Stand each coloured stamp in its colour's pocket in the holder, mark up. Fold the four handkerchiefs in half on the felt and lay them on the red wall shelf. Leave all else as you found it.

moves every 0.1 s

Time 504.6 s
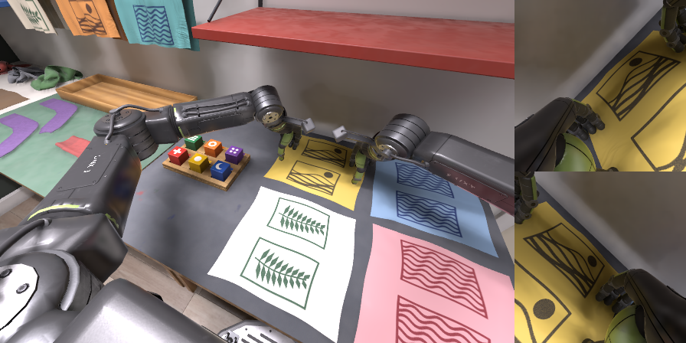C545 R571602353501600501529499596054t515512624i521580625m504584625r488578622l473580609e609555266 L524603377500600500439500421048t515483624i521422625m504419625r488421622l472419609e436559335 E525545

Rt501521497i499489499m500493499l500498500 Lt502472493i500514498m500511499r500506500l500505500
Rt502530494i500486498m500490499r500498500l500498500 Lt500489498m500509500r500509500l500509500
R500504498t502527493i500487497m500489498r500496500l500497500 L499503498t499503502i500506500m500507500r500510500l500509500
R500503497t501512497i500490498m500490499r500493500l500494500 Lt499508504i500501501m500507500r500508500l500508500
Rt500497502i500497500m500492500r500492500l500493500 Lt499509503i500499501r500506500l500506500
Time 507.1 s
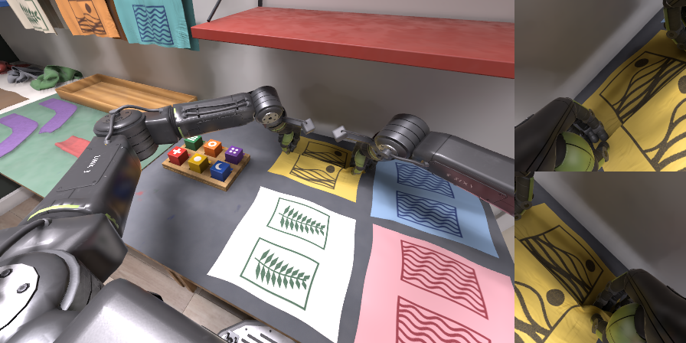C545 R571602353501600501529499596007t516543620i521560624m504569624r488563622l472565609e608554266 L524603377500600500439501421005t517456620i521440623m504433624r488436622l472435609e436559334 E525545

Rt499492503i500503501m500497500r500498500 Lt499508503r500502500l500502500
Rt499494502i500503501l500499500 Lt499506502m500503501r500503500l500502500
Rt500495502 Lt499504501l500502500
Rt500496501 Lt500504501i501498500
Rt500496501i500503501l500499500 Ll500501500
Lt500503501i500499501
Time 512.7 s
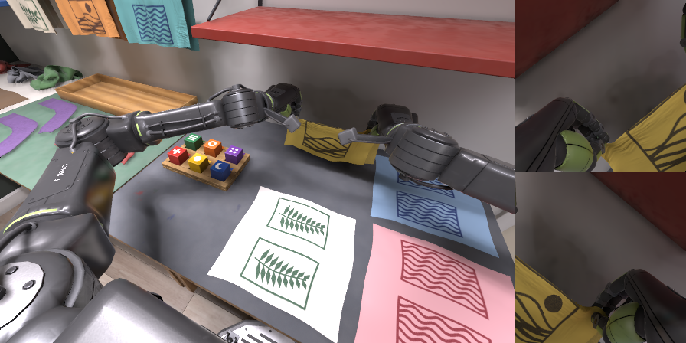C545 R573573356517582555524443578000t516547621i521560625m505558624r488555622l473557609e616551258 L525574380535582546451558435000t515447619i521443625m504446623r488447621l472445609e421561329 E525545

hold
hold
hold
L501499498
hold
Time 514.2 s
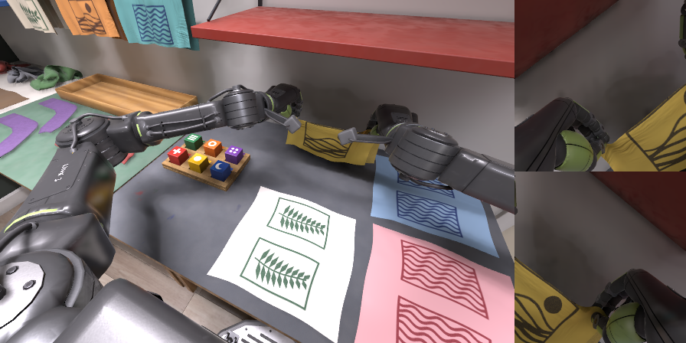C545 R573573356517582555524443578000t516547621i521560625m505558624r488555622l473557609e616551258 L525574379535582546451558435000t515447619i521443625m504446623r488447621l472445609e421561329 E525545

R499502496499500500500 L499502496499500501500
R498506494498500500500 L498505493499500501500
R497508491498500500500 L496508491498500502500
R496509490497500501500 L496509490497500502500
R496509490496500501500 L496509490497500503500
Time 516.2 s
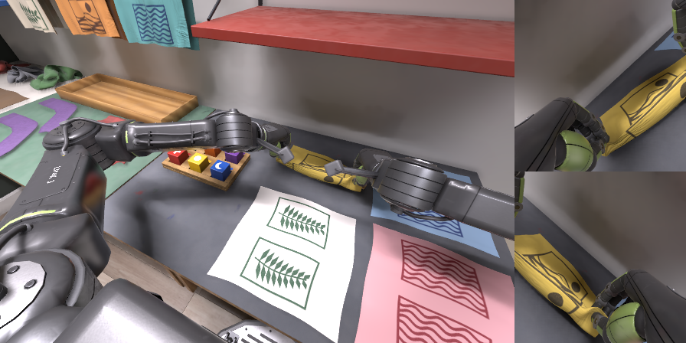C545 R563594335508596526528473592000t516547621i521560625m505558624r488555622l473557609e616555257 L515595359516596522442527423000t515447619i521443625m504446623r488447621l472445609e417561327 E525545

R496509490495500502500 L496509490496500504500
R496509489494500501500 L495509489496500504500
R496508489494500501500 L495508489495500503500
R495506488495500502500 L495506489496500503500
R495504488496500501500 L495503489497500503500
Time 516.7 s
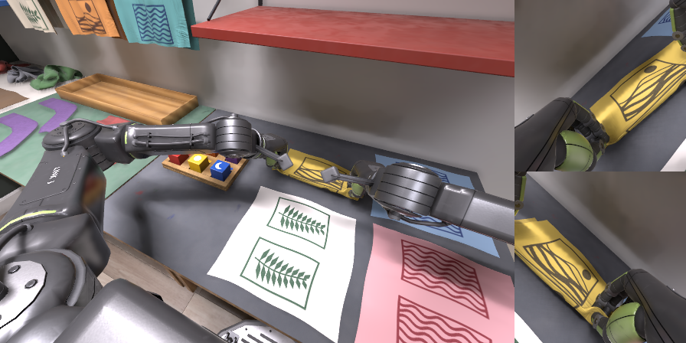C545 R560599330505599516529483594000t516547621i521560625m505558624r488555622l473557609e616556257 L512600353510599513441517421000t515447619i521443625m504446623r488447621l472445609e417562327 E525545

R496501491 L496501490498500502500m500503499
R498500494499500501500 L498500494499500501500
L499500497
R500499498
hold
hold
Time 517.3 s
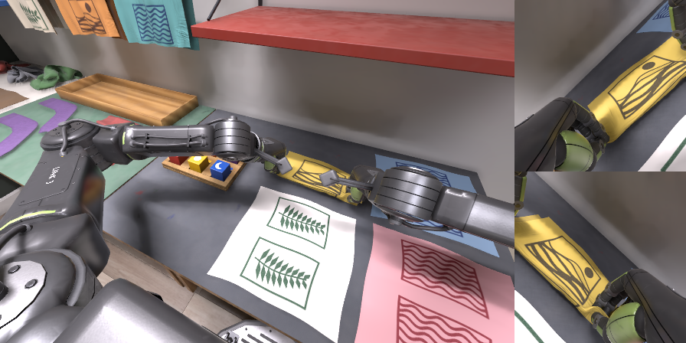C545 R559600327504599513529486595000t516547621i521560625m505558624r488555622l473557609e616556257 L511601351508599511440514421000t515447619i521443625m504446623r488447621l472445609e416561327 E525545

R500499499
Rt502517492i499485495m500495498r500501500l500501500 Lt503488494i499514495m500502499r500499500l500499500
Rt500502498i500494497m500501499r499507500l499507501 Lt502503501i500504498m500495501r499492501l499492501
Rt499483503i500506500m499510501r499514500l500511500 Lt500523505i500491500m500489501r500484501l500487500
Rt499475504i500512500m499513501r500511500l500514500 Lt501528505i500486500m500483502r500487500l500484500
Rt499475504i500514501m500512501r501509500l501508500 Lt500526505m500486502r501492499
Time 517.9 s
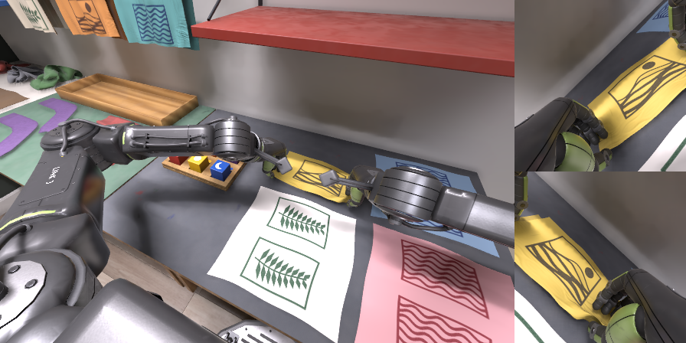C545 R559600327504599513529486595024t515529624i521568625m504569625r487567622l472569610e616556257 L511601351508599511440514421021t515469624i521433625m504433625r487433622l472430610e416561327 E525545

Rt499487501i500508500m500506500r500506500l500507500 Lt500514501m500492501r500493499l501493500
Ri500502500m500501500 Lr500495500
hold
Rr500501500 Lt500501500
hold
Rt500501500
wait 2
R500497499 L501496498499500500500
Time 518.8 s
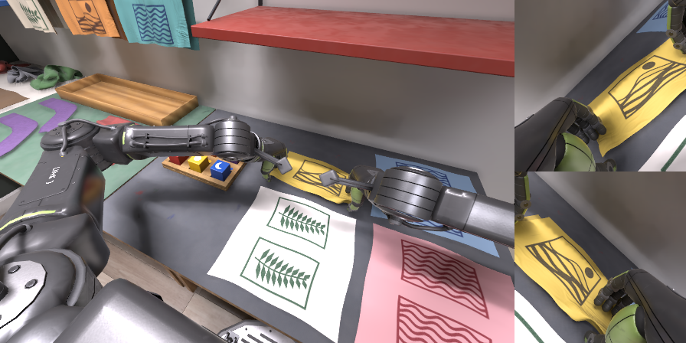C545 R559600327504599513529486595035t515522624i521572625m504572625r487572622l472574610e616556257 L511601351508599511440514421035t515478624i521428625m504428625r488428622l473426610e416561327 E525545

R500493499499500500500 L501493498
R499489499498500500500 L500489499499500501500
R499487499498500501500t500497500i500502500m500502500r500502500l500503500 L500487499498500502500t500502500i500498500m500498500r500497500l500497500
R499486498497500501500 L500485498498500502500
R500485498497500501500t500494500i500505500m500506500r500506500l500506500 L500484498498500502500t500506500i500494500m500494500r500494500l500494499
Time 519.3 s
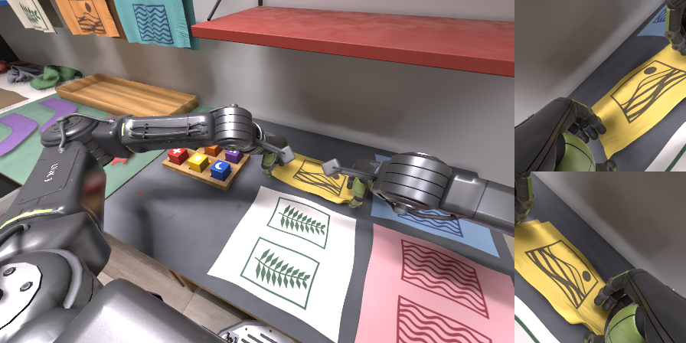C545 R559595327503599510529490595038t515520624i521574625m504573626r487574622l472576610e616552258 L511596350506599508440510421037t515479624i521427625m504427625r488426622l473424610e418559328 E525545

R500484499497500501500 L500485499497500502500r500496500
R500485499497500501500t500495500i500505500m500505500r500505500l500504500 L500486499497500502500t500505500i500495500m500495500r500496500l500495500
R500488498 L500488498
R500492498499500500500 L500492498499500501500l500499500
R500496499499500500500 L500496498r500499500
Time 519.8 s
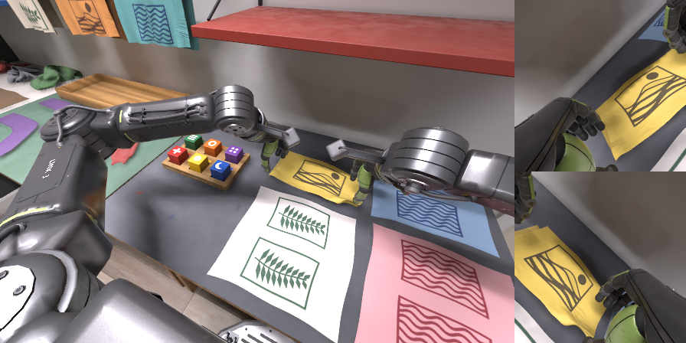C545 R559588326502600505529494595050t515514624i521579625m504579626r487580622l472581610e615549258 L511589350503600504440505420049t515485624i521421625m504421625r487421622l473418609e419556329 E525545

hold
R500499499
hold
R501499499 L501499499
R505499498 L505499499
R511500498 L511499498
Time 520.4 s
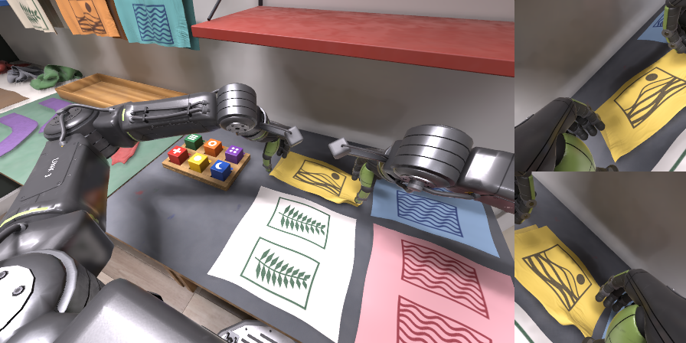C545 R560588326502600505529495596050t515514624i521579625m504579626r487580622l472581610e616548258 L512589350503600504440505420050t515485624i521421625m504421625r487420622l473418609e421556329 E525545

R520500497 L520500497e519497508
R529501497499499501500t500501500i500499500 L528500496500499501500
R537501496 L536500495
R542502495m500499500r500499500 L541501494499500500500t500498500i500501500r500501500l500501500
R543501495499500500500 L543501494499500500500t500499500m500501500
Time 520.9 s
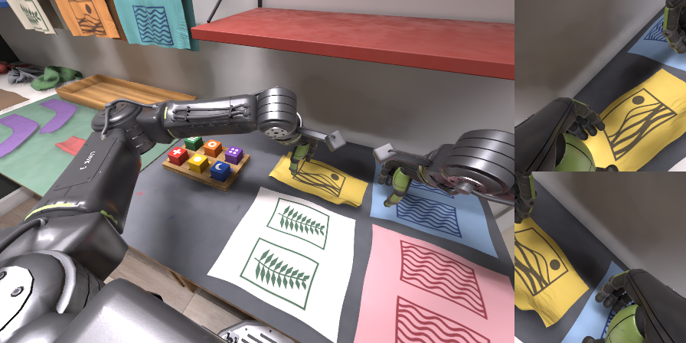C545 R578590324501600504528496596049t515515624i521579625m504579626r487579622l472581610e623550245 L530591348502600502440503420049t515485624i521421625m504421625r487421622l473419609e437556335 E525545

R543501496l500500499 L543501494t500499500
R543501496499499500500 L542501495500499501500e545495504
R543501495t500501500i500499500m500499500l500499500 L542501495t500499500
R543500495e507502477 L542500494t500500501
R543499496500500500500r500499500e505498478 L542500494500499500500t500499500r500501500l500501500
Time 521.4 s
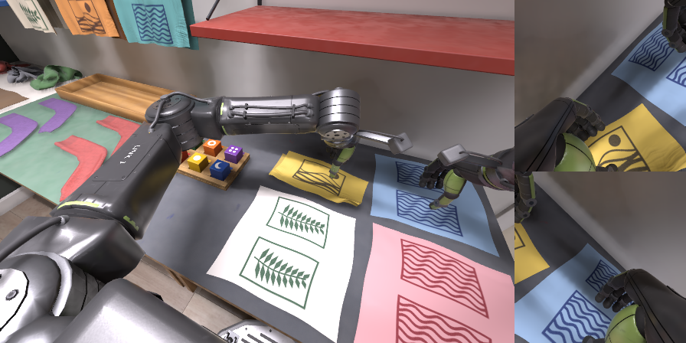C545 R600590323501600502527498596047t515516624i521578625m504578626r487579622l472581609e628552231 L551591346501600502441502419047t515484624i521422625m504422625r487421622l473419609e461553336 E525545

R542502496499499500500 L542502495i500501500m500501500
R542503496 L541503495
R539502497499500500500 L538503496499500500500
R535504498 L535504496
R531508499500500500500 L530507497500499499500
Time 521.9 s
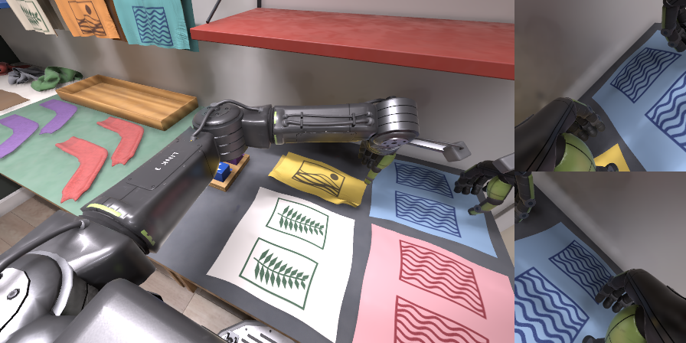C545 R624594321500600500526500596047t515516624i521578625m504578626r487578622l472580609e630554223 L576594344500600500442500419046t515483624i521422625m504423625r488422622l473420609e483554330 E525545

R526510500500499500500 L525510498
R521511500 L520511499
R516510500 L515510499e516499492
R510507500e500501499 L509507499e511494495
R505503500e500498501 L505503500e508496495
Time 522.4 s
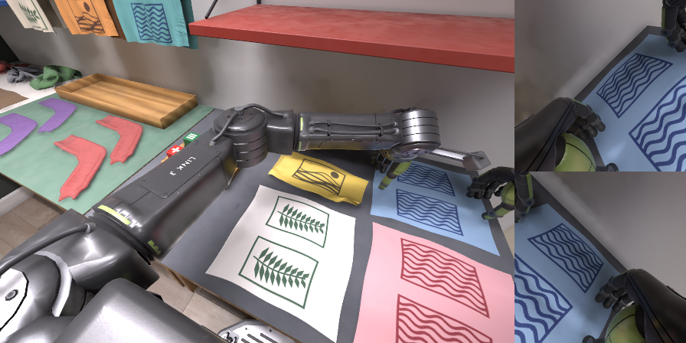C545 R634598321500600500526500597047t515516624i521578625m504578626r487578622l472580609e630555222 L585599343500600500443500418046t515483624i521422625m504423625r488422622l473420609e493554325 E525545

L502499500
R499501500
hold
hold
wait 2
L498498500
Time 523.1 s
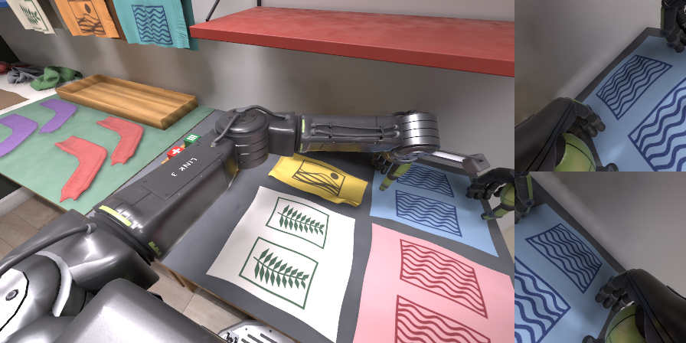C545 R634599321500600500526500597047t515516624i521578625m504578626r487578622l472580609e630555222 L585600343500600501443501418046t515483624i521422625m504423625r488422622l473420609e494554325 E525545

R498498500 L497498501
hold
hold
R498499499 L499499499
hold
E491500
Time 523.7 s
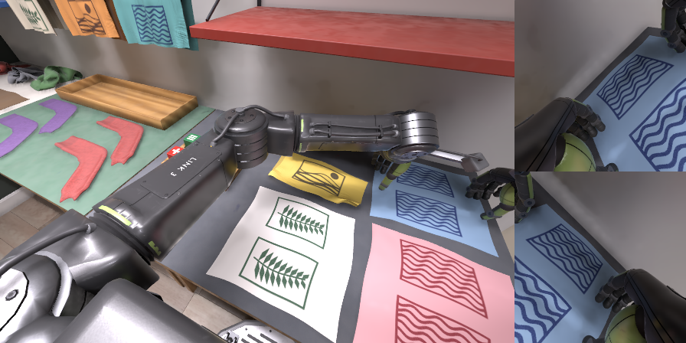C545 R634599321500600500526500597047t515516624i521578625m504578626r487578622l472580609e630555222 L585600344500600501443501418046t515483624i521422625m504423625r488422622l473420609e494554325 E525545

E468500
E435500
E405500
E390500
E393500
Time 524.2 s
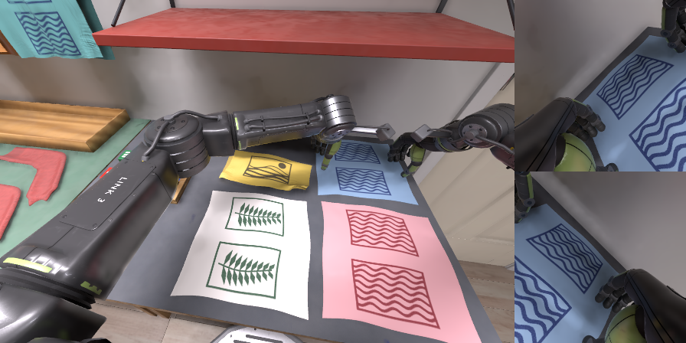C545 R594599362500600500491500600047t515516624i521578625m504578626r487578622l472580609e625555267 L541600366500600501474501403046t515483624i521422625m504423625r488422622l473420609e461554317 E505545

E416500
hold
hold
hold
hold
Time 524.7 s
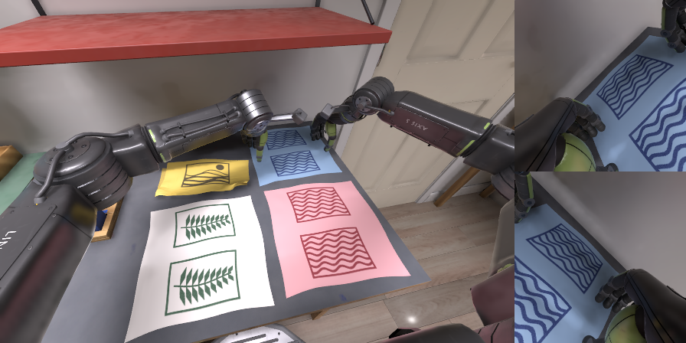C545 R552599383500600500463500593047t515516624i521578625m504578626r487578622l472580609e609555301 L500600372500600501503501400046t515483624i521422625m504423625r488422622l473420609e438554302 E488545

hold
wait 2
R499500499 L498501500
R499503499 L497503500
R499504499 L497504500
R499503499 L497503500
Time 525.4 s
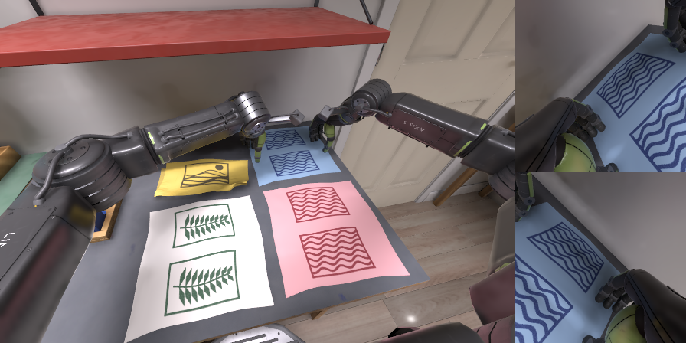C545 R552600383500600500462500593047t515516624i521578625m504578626r487578622l472580609e609556301 L499601372500600501503501400046t515483624i521422625m504423625r488422622l473420609e437554302 E488545

hold
L499500499
hold
hold
R500499499 L499499499
R500500499 L499500499
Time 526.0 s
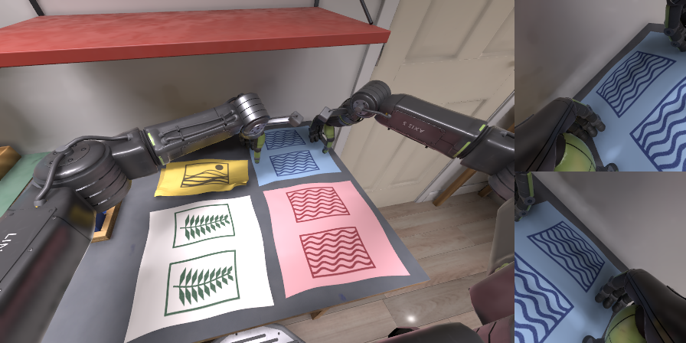C545 R552601383500600500462500593047t515516624i521578625m504578626r487578622l472580609e609556301 L498602372500600501503501400046t515483624i521422625m504423625r488422622l473420609e437555302 E488545

R499502499 L499501499
R499502499 L499502499
R499502498 L499502499
R499503498 L499502499
L499503499
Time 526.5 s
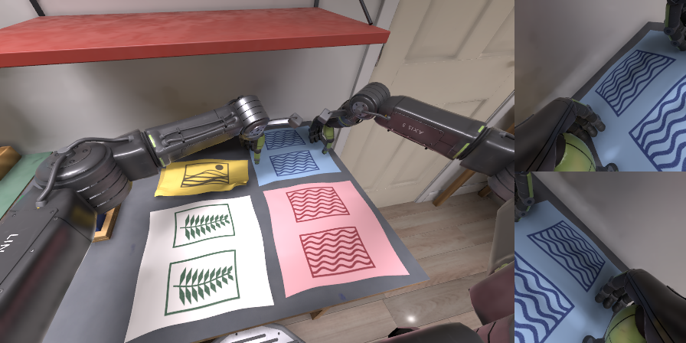C545 R552602383500600501462499593046t515516624i521578625m504577625r487578622l472580609e609556301 L498603373500600501503501400046t515483624i521422625m504422625r488422622l473420609e437556302 E488545

R499504499 Lt500501500
Rm501500500
Rt501501500
hold
Lt500501501
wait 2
Rt501504500i500498500m500499500r500494500l500494500 Lt500497500i500502500m500501500r500506500l500506500
Rt501512499i500494500m500497500 L499502499499500500500t501489498i500506499m500503499
R499503498t502522496i500489498m500494499 Lt501479496i500511499m500506499
